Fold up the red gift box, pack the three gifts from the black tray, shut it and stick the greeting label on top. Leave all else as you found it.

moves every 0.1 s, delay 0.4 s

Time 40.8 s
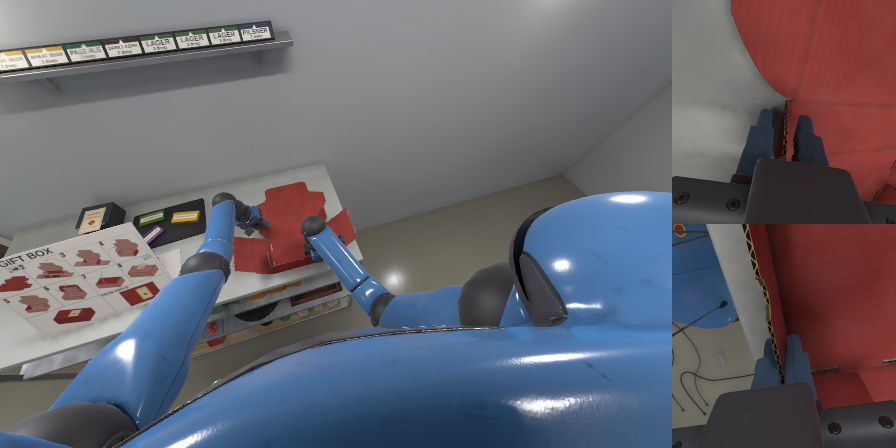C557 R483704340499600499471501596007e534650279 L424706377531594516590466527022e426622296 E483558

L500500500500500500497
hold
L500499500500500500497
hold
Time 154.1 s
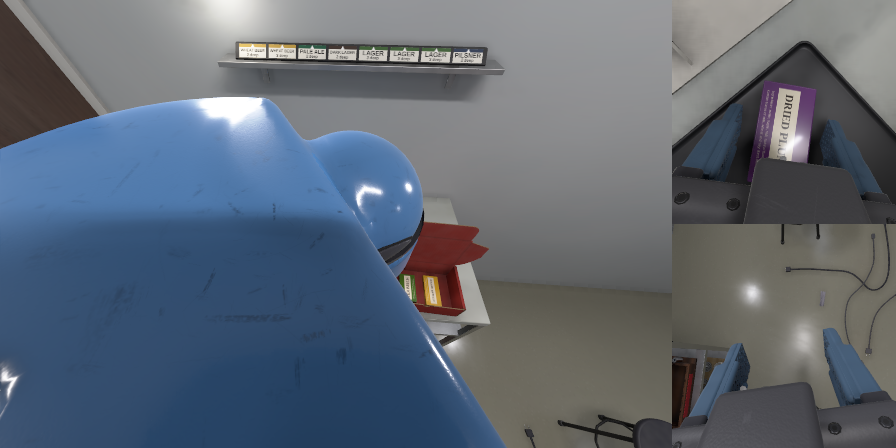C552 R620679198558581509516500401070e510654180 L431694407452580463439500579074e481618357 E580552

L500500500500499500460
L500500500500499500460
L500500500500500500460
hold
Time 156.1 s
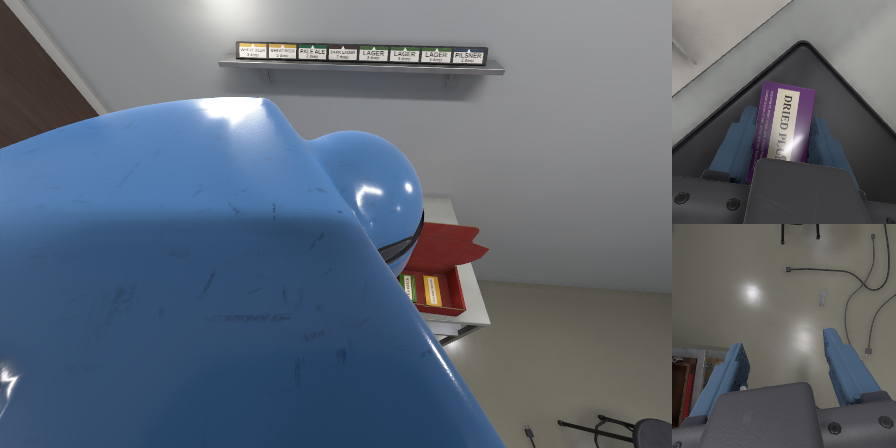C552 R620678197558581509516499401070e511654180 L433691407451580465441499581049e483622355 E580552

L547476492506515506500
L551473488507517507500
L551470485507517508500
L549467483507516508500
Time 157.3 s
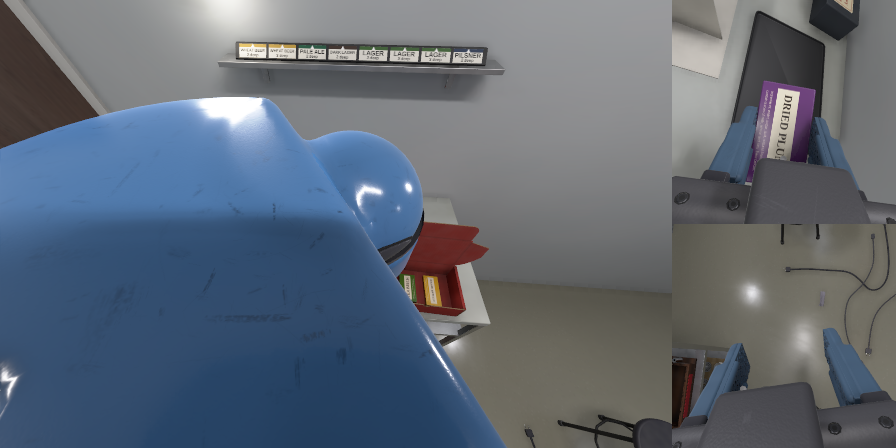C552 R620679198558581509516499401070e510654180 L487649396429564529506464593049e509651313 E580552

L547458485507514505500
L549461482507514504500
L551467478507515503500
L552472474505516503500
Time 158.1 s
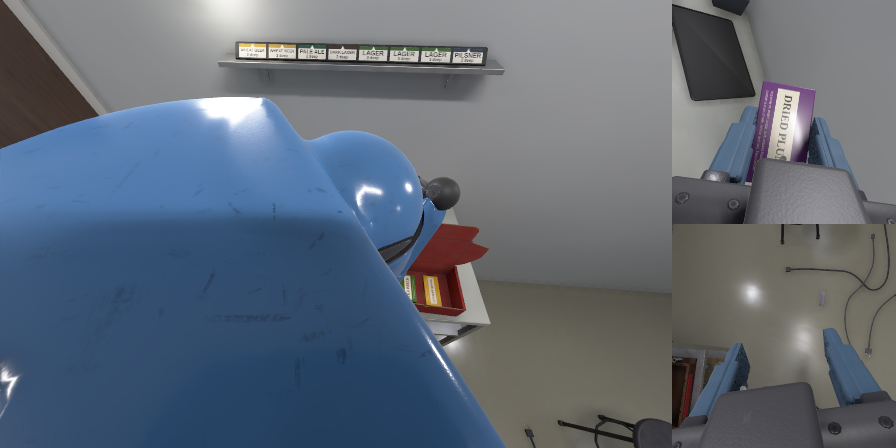C552 R620679198558581509516499401070e510654180 L528613381444543571549449570049e523650307 E580552

L544505453501522504500
L542511451500524505500
L538518452498525507500
L536526453496525508500
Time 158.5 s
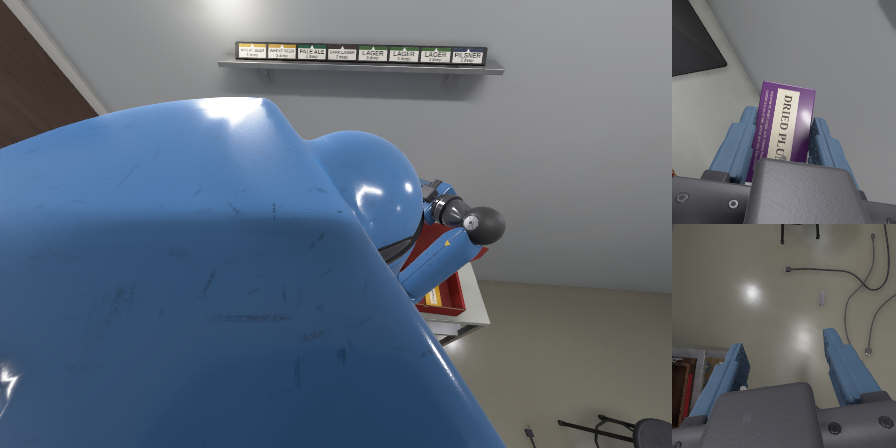C552 R620679198558581509516499401070e510654180 L550607365464537586569448551049e528650299 E580552

L534536457494525511500
L533546463491524514500
L529555474487521516500
L524561485484517517500
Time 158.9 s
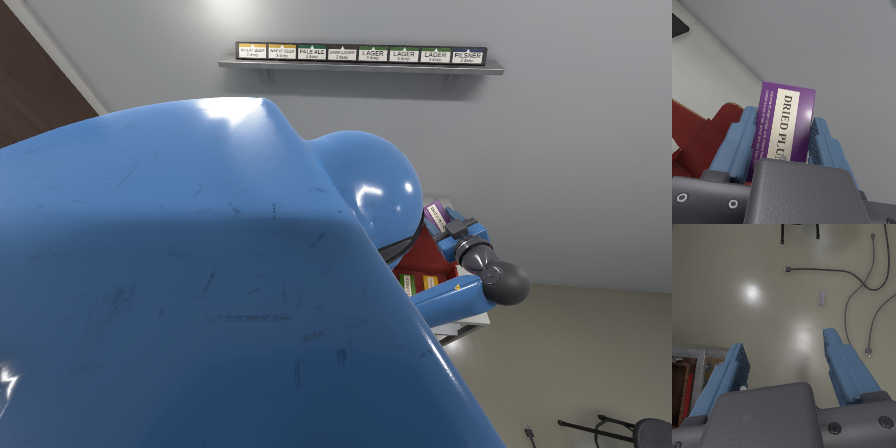C552 R620679198558581509516500401070e510654180 L568614343494536593587456523049e521653289 E580552

L519565494482513517500
L514567499480509516500
L507567502481506513500
L502564504483504510500
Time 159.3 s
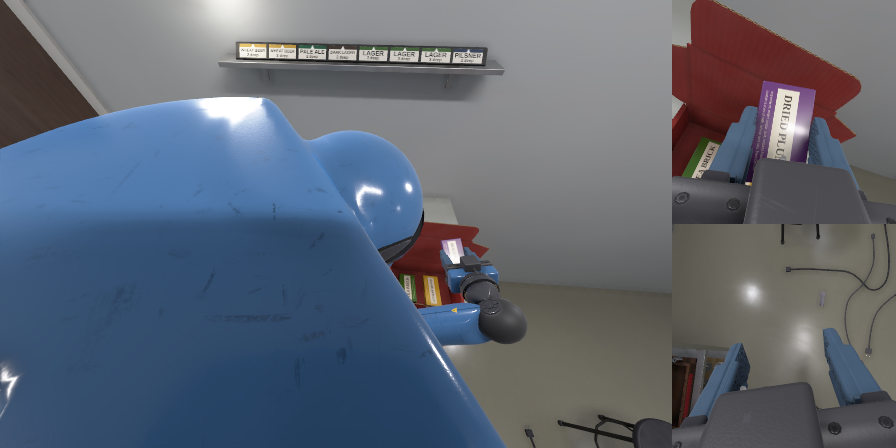C552 R620679198558581509516500401070e510654180 L581635329514551585597478497049e511654287 E580552

L500543502488502506500
L500516500
hold
hold
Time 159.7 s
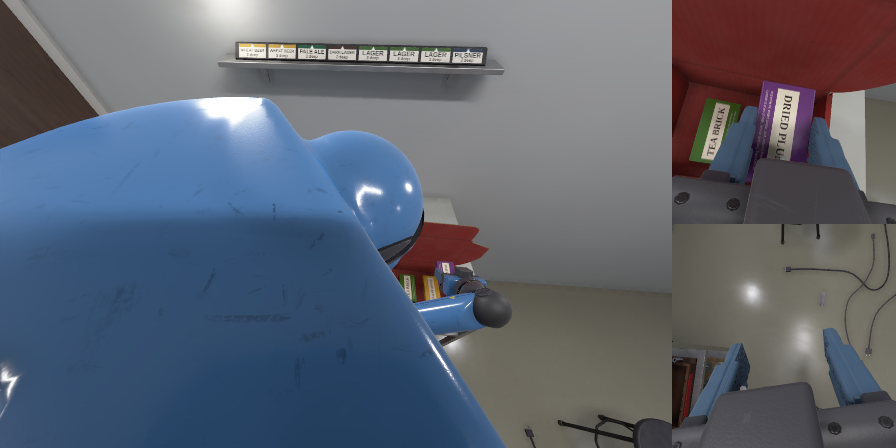C552 R620679198558581509516500401070e510654180 L586664329510575566599498488049e508654288 E580552

L500514500
L500529500
L499536500
L499535500
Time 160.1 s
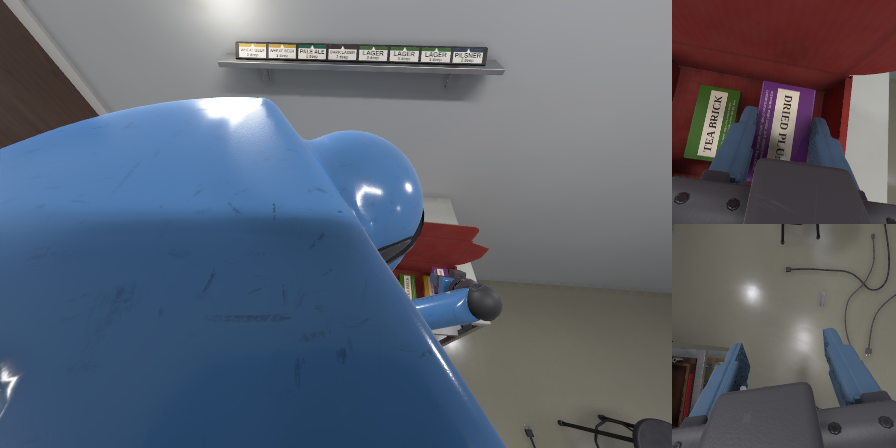C552 R620679198558581509516500401070e510654180 L586672330508580560599500487049e508654289 E580552

L499526500
L500515499
L500506499
hold
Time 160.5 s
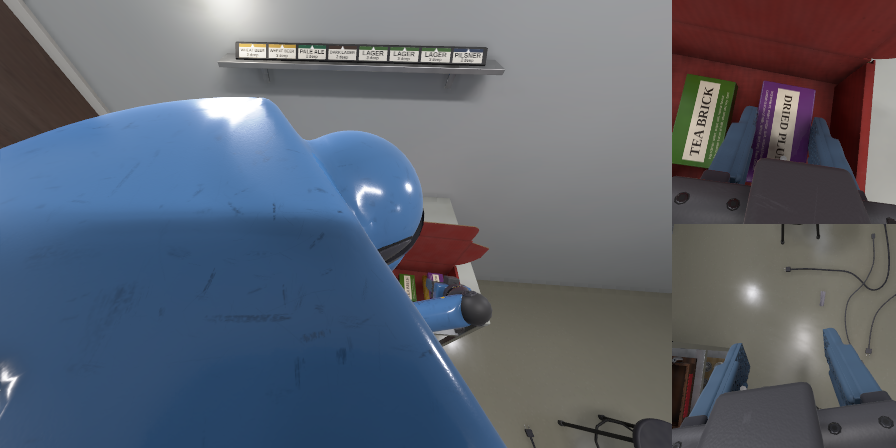C552 R620679198558581509516500401070e510654180 L586684330507580560599500488049e504654288 E580552

hold
L500500500500500500521
hold
hold
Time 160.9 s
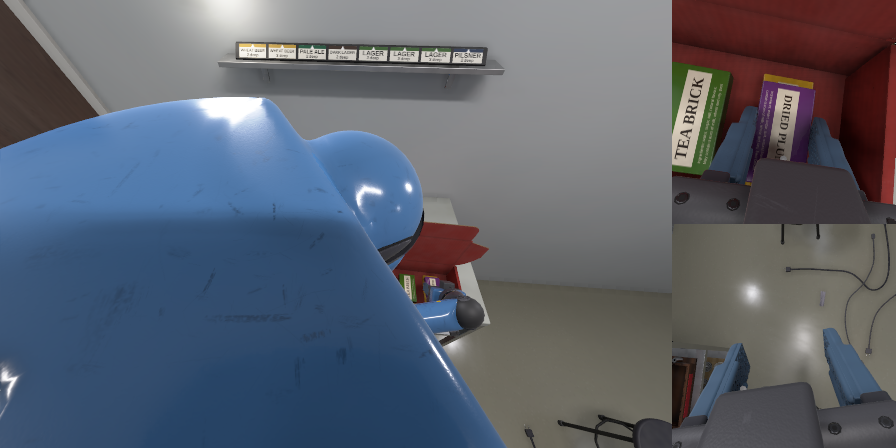C552 R620679198558581509516500401070e510654180 L586690330508580560599500487049e503654288 E580552

hold
hold
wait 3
L500497500
L500484500
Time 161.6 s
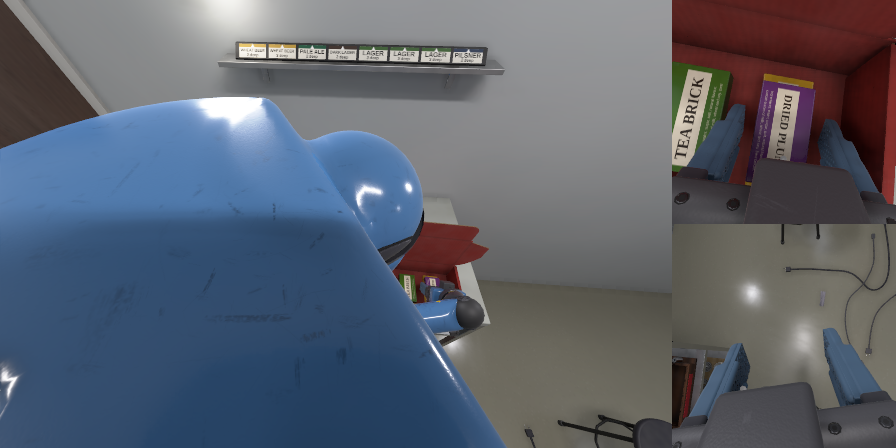C552 R620679198558581509516500401070e510654180 L586690329508580560599500487070e503654288 E580552

L500470500
L500465500
L500465498
L499468489
L498473482
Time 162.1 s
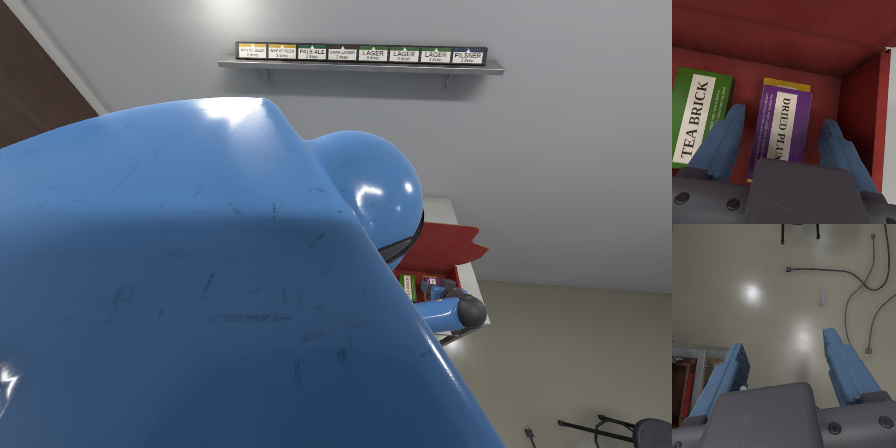C552 R620679198558581509516500401070e510654180 L586685329508580560599500487070e503654288 E580552

L498485487
L499495496
hold
hold
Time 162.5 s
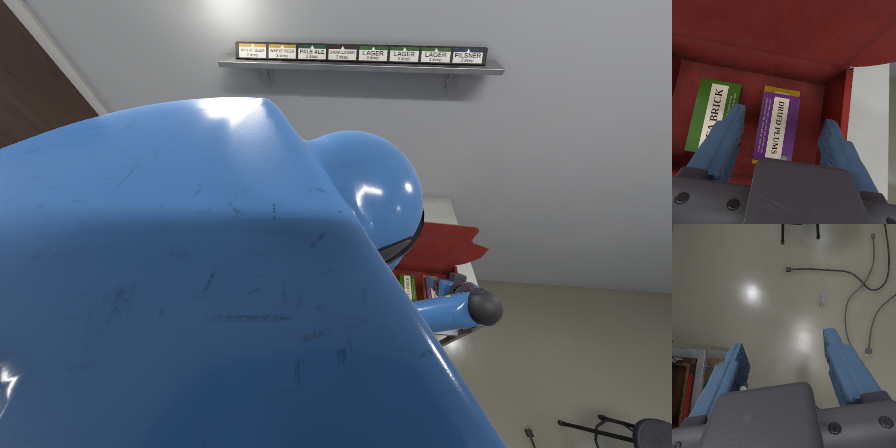C552 R620679198558581509516500401070e510654180 L586671326508580560599500487070e507654288 E580552

hold
hold
R500497500 L500497500
R500491500e500491500 L500491500e501491500
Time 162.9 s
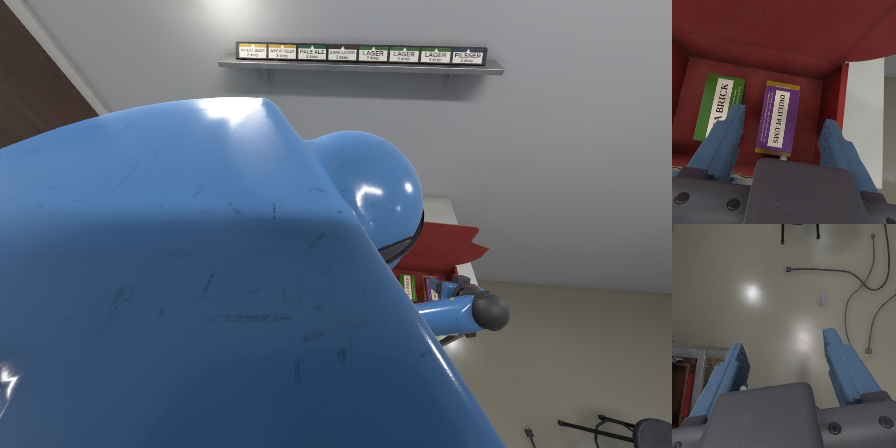C552 R620679198558581509516500401070e510654180 L585668324508580560599500487070e508654288 E580552

R500483500e500482500 L500483500e500482500
R500477500e500478500 L500478500e501478500
R499475500e501479500 L499476500e502479500
R500476500e501480500 L500476500e502480500
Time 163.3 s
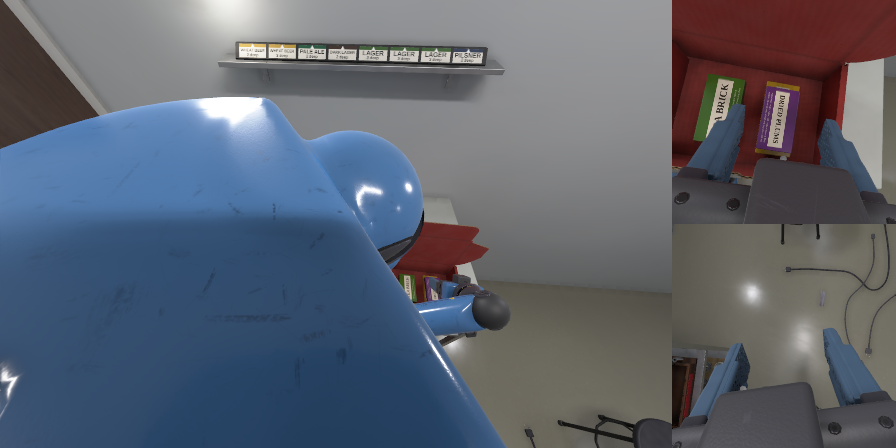C552 R620678198558581509516500401070e510654180 L585668324508580560599500487070e508654288 E580552

R500482500e499480500 L500481500e500480500
R500490500e498483500 L500489500e498483500
hold
hold
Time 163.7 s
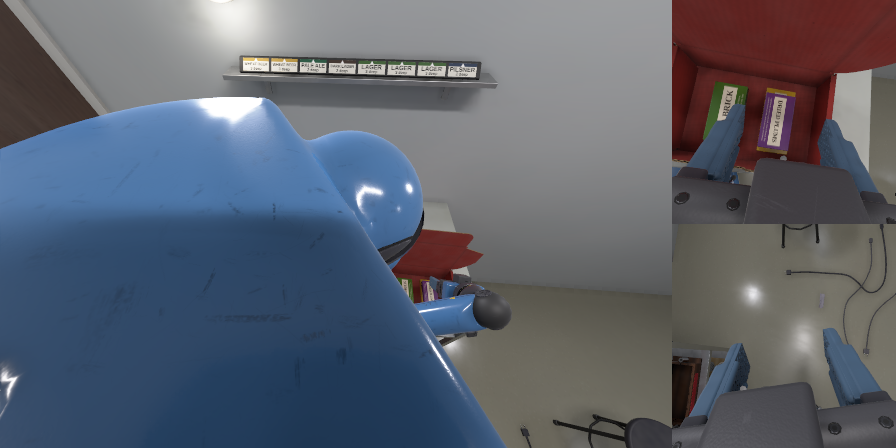C552 R620677198558581509516500401070e511655180 L586667324508580560599500487070e509655288 E580552

hold
hold
hold
B500499502
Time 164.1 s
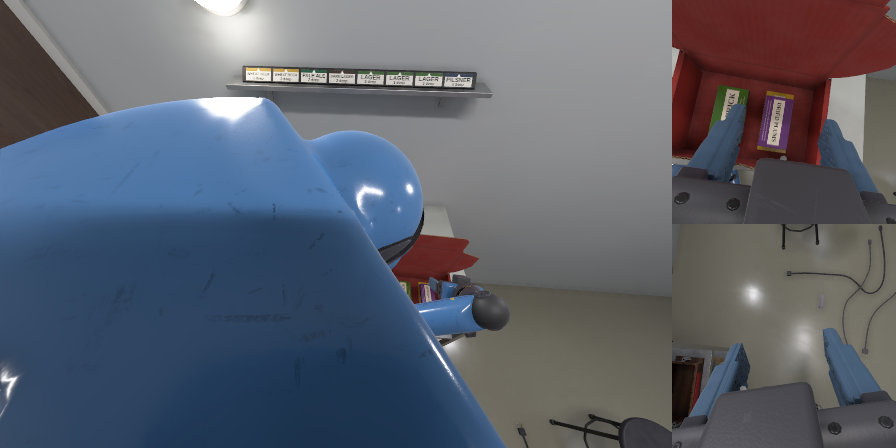C552 R620679198558581509516500401070e510653180 L586669324508580560599500487070e508654288 E580552

B501497507
B501494515
B502490523
B503486531
B504483538
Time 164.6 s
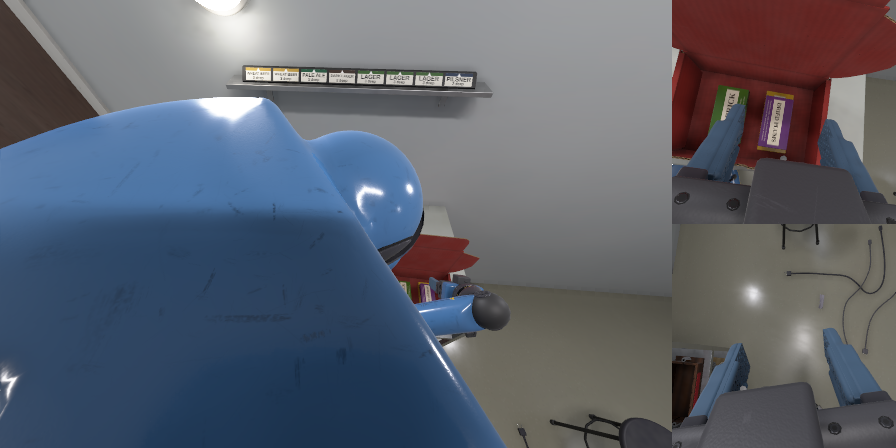C552 R620679198558581509516500401070e510654180 L586668324508580560599500487070e508654288 E580552

B504481545
B505478551
B505475557
B506473563
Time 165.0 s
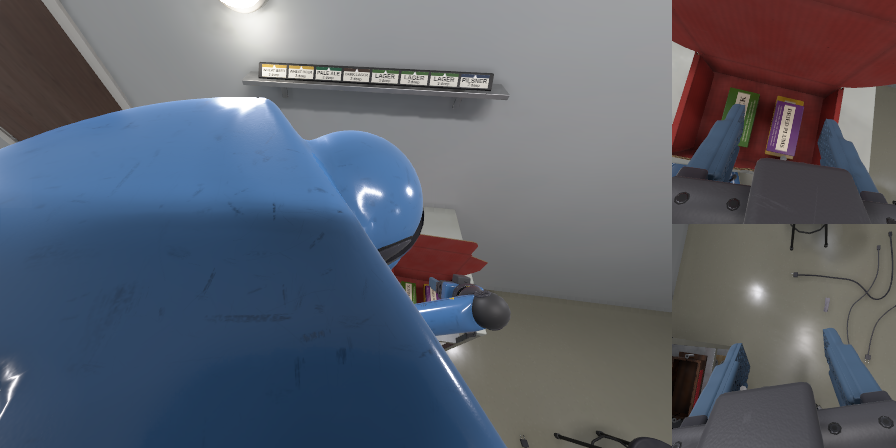C552 R620678197558581509516499401070e511654180 L586668324508580560599500487070e508654288 E580552

B507472568
B508470571
B508468575
B508467578
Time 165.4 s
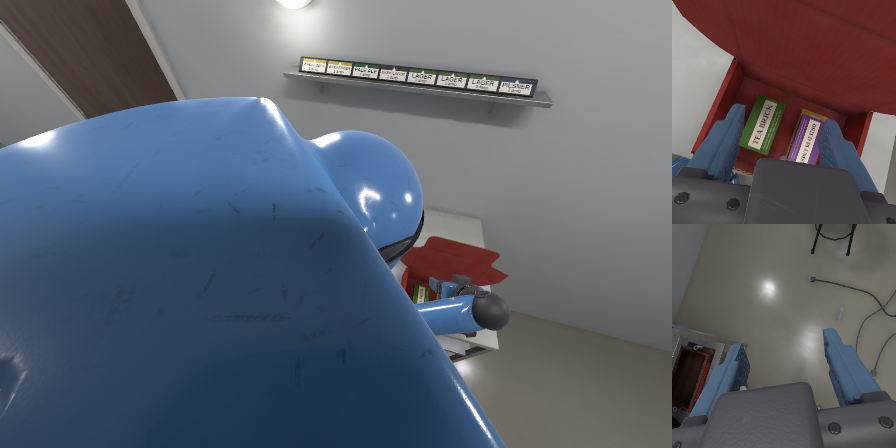C552 R620678198558581509516500401070e510654180 L586668324508580560599500487070e508654288 E580552

B509467579
B509466580
B509466581
B508466580
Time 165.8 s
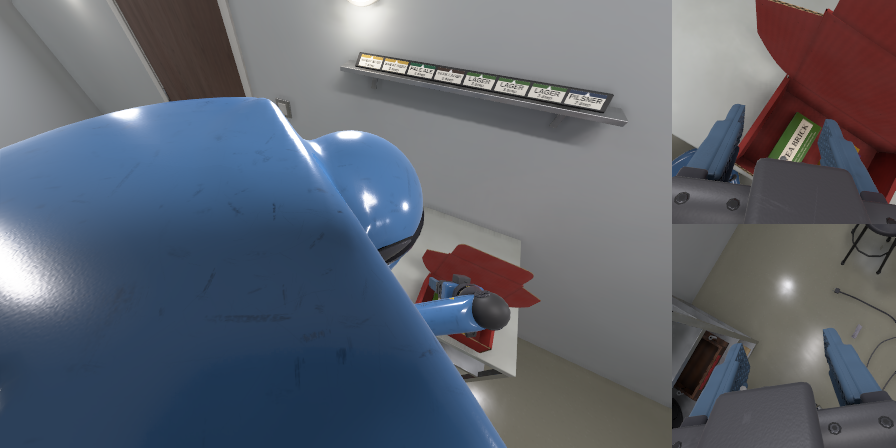C552 R620678198558581509516500401070e511654180 L586668324508580560599500487070e508654288 E580552

B508467579
B508468577
B508469574
B507470570
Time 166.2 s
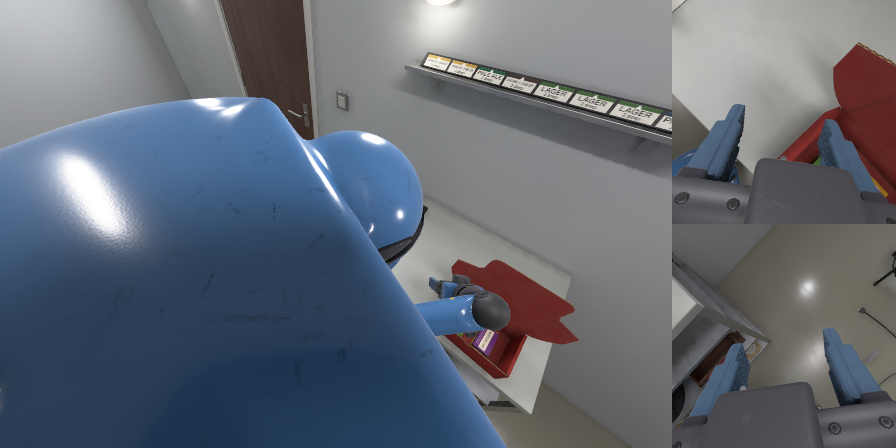C552 R620678198558581509516500401070e511654180 L586668324508580560599500487070e508654288 E580552

B507472566
B506474560
B505477555
B505479549
